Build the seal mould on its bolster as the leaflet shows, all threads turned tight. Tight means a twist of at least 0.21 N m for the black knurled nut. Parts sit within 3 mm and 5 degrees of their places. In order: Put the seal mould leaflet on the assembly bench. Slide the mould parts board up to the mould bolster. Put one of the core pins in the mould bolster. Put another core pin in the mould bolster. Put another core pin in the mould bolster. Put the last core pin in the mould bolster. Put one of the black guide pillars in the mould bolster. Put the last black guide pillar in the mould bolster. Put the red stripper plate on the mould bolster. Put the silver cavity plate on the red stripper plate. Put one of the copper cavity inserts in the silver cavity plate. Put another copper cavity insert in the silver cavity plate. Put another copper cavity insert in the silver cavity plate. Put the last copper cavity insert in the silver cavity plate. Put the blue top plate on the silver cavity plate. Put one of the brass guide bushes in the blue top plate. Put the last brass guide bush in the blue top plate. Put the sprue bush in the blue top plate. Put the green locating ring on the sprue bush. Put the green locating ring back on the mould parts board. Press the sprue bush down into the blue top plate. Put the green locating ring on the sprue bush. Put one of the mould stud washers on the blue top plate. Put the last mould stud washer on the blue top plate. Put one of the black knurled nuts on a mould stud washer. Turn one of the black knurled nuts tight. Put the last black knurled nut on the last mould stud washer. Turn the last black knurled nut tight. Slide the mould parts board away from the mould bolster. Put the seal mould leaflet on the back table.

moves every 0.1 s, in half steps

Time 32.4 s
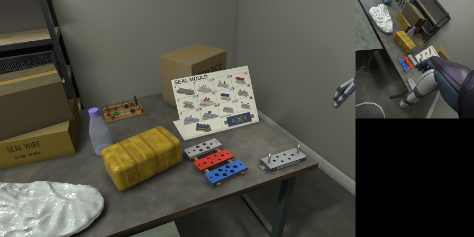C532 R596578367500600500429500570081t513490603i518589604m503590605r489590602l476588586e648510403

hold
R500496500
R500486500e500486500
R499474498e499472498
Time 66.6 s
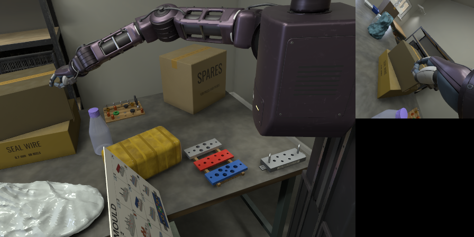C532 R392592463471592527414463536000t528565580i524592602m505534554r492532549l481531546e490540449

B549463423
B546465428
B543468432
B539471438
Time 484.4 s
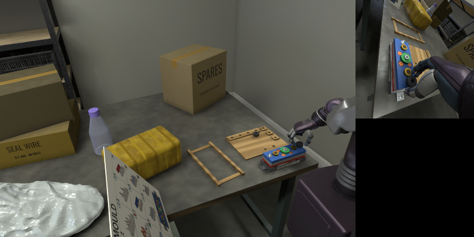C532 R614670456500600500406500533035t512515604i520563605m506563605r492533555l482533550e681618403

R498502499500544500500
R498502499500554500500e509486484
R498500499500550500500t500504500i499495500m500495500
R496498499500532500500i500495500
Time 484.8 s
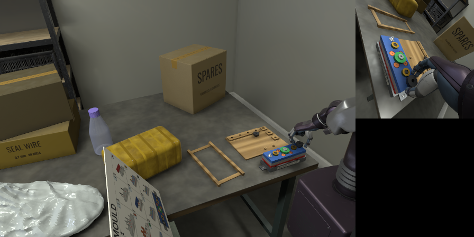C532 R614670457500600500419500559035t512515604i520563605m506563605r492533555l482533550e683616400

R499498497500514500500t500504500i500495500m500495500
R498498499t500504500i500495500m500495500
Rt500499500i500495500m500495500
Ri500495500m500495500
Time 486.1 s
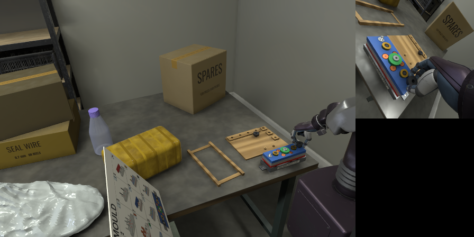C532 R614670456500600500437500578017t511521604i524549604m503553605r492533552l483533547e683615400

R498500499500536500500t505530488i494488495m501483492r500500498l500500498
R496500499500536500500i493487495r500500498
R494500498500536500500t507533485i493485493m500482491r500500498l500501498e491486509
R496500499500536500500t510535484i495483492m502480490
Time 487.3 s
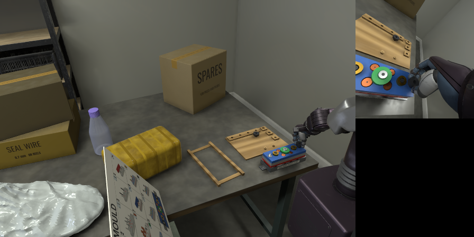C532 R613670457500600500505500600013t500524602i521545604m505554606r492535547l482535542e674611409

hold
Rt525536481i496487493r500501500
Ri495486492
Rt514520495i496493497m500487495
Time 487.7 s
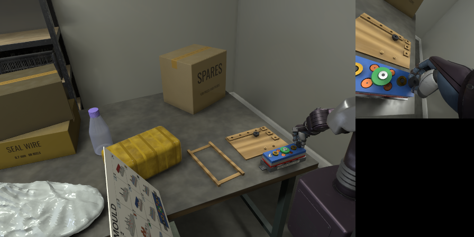C532 R613670457500600500506500600013t501524602i521545604m505554606r492536547l482535542e674611409

R494500498500502500500t499500500i500499500m500499500
Rt500498500i501502500m500502500
R496500499t501496500i501504500m500503500
Rt505491501i502513501m500509499r500499501l500499501
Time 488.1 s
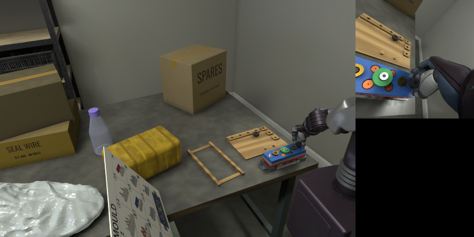C532 R613670457500600500507500600021t499520602i522548604m505558606r492536547l482535542e673611409

Rt511491502i501518501m500510499r500497503l500499503
Rt511495502i499513501m500505499r500498505l500498505
Rt508500501i497506501m501500500l500499504
Rr500500502l500500501
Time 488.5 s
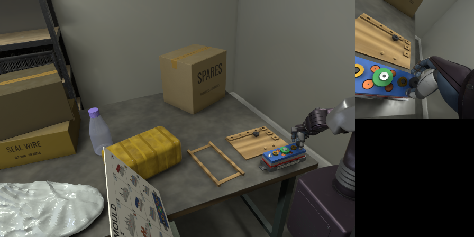C532 R613670457500600500507500600038t511514604i521563605m505564605r492534552l482533547e673611409

Rt502502500r500500502l500500501
Rl500500501
Rr500500502
Rr500500502l501499503
Rr500500502
Rl501500501
R498496499
R492486506500502500500
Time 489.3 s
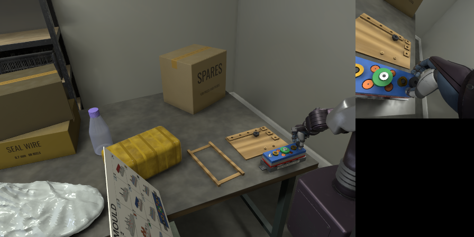C532 R613670457500600500507500600036t512515604i520563606m506564606r492534555l482533550e673611409

R484476516500506500500
R471482530500520500500l500500501e453468528
R462496544500532500500e425460542
R454508554501538498500e408466549
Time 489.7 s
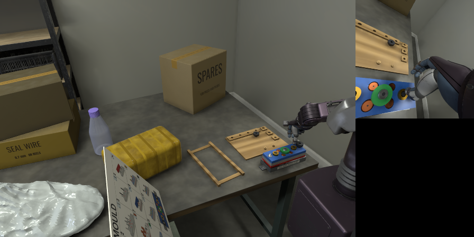C532 R608667463500600500520500598036t512515604i520563606m506564606r492534555l482533550e664605414

R451514558500540500500e398476548
R449516559500540500500e392484544
R449514559502540501500e391490537
R449514559503540499500e392506533
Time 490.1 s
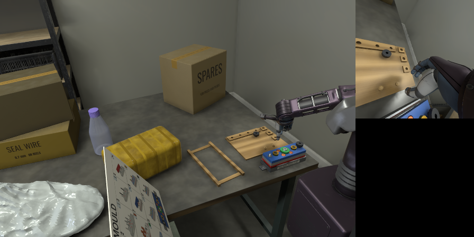C532 R598670475500600499547501588036t512515604i520563606m506564606r492534555l482533550e642601424

R449514557501540498500e392516527
R449514559500540500500e387526521
R449512559502540501500e389540516
R453512554503538499500e396556509
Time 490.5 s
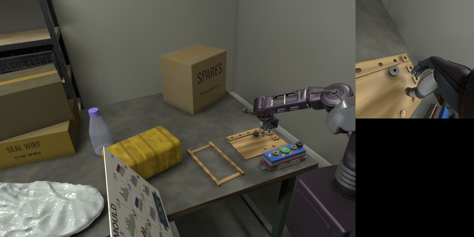C532 R587674488500600499570501571036t512515604i520563606m506564606r492534555l482533550e619607428

R462514544503534499500e400558502
R473514531502524501500e421548497
R485512518502512501500
R493508508
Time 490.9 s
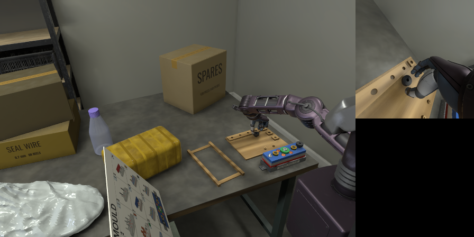C532 R581677495500600499582501558036t512515604i520563606m506564606r492534555l482533550e603617428

R497504503
hold
hold
hold
R501500498
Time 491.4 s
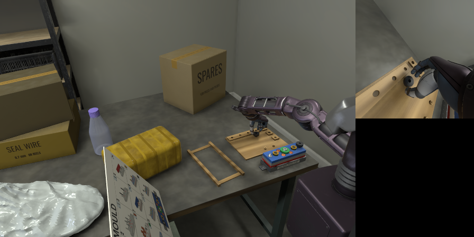C532 R581678495500600499582501558036t512515604i520563606m506564606r492534555l482533550e602618428

hold
hold
hold
R502508501
R503518503
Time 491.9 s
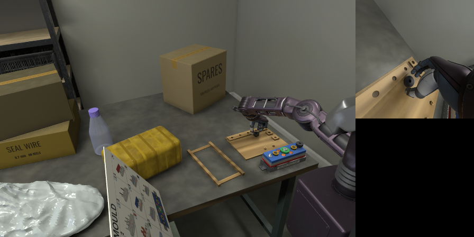C532 R581679496500600499582501558036t512515604i520563606m506564606r492534555l482533550e602619428

R504520501503500499500
R501514498
R499506497
R498502499
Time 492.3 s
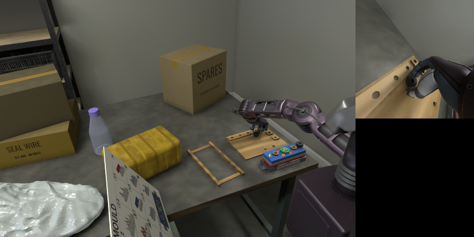C532 R582682496500600500582499558036t512515604i520563606m506564606r492534555l482533550e602621429

hold
R499500497
Rt500505501i500494500m500494500
Rt500505501
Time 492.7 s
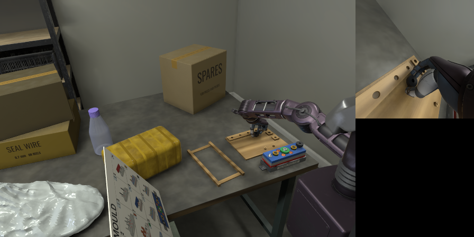C532 R582682496500600500582499558031t512517605i520560606m506561606r492534555l482533550e602621429

Rt500505500i500494500m500494500
Rt500506500i500493500m500494500
Rt500506500i500494500m500494500
Rt500502499i500498499m500499499
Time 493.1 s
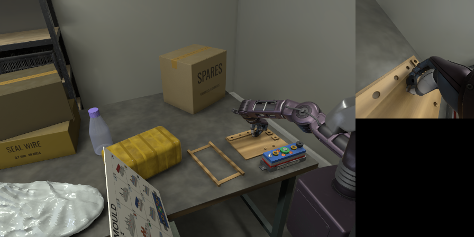C532 R582682496500600500582499558022t512520606i521554606m506555606r492534555l482533550e602621429

Rt501510497i499495498m499496498r500500499l500500499
Rt502519494i498492497m499492496r500500498l500500498
Rt503525491i498489496m499489495r500500497
Rt503523492i498488496l501500498
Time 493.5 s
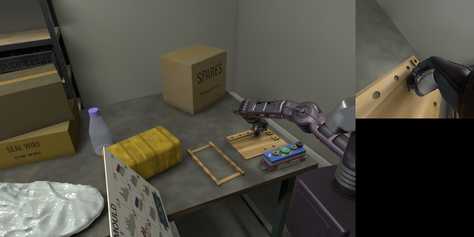C532 R582682496500600500582500558020t512523604i520555605m505554605r492534553l482533549e602621429

Ri498487496r500500498l501500498
Rt501515496i499490497m500493498r500500498
Rr500500498l500500498
Rr500500498l500500498
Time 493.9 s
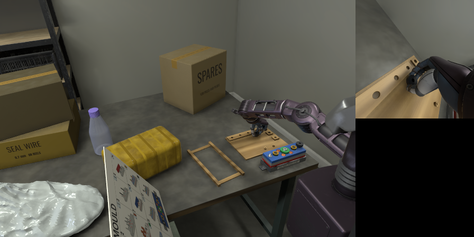C532 R582682496500600500582500558020t512522604i521555605m505555605r492533551l483533546e602621429

Rr500500498
hold
R499496497r500501498l500500498
hold
hold
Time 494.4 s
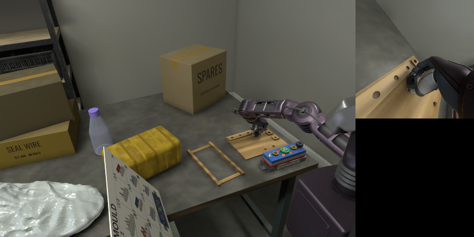C532 R581682496500600500582500558020t512522604i521554605m505554605r492534548l482533544e602621429

hold
R501488492500498500500r499501499l500501500
R499478485500494500500
R499476478500482500500
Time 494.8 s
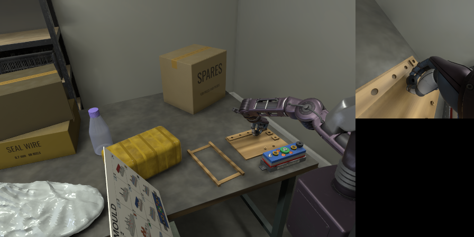C532 R581679494500600500580500560020t512522604i521554605m505554605r491535547l482534543e604618429

R499484472500470500500
R501486466500464500500
R500486462500462500500t502516495r500501499l500501499
R499486460498460499500t502519494i498489497m500492497
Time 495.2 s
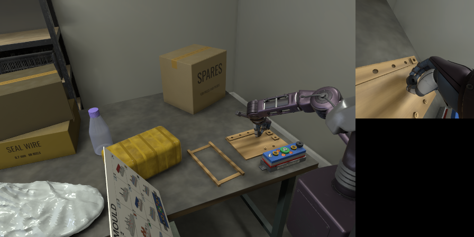C532 R582677487500600501562499579020t512522604i521554605m505554605r491536547l482535543e615608428

R497488459498460499500t502516495i498490497m500493497
R499488460500462500500e553476492
R499486460500462500500
R499486460500462500500
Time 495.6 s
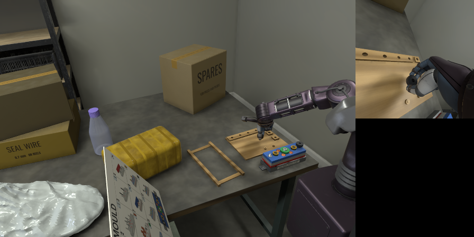C532 R582674479500600501537499593020t512522604i521554605m505554605r491536547l482535543e625602427

R497488459500462500500e549488491
R497488459500462500500e555500493
R498486461498462499500
R498486461498462499500
